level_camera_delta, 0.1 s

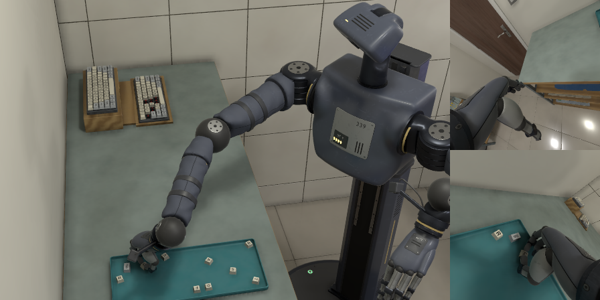R -207 1278 1166, 0 100 1, -68 -1 73, 3, tips 18 33 106, 18 59 108, 6 43 65, -10 41 58, -21 40 53. L 380 1061 922, 0 100 0, 68 0 74, 96, tips 15 12 123, 21 -106 124, 4 -106 125, -13 -107 122, -28 -104 102. Base. Camera 1284, 0 61 80, 100 -1 0

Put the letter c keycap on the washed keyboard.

R500482507500499500497t500507497i501494497m500500498r500500499l500501499 L500500500 B500500500
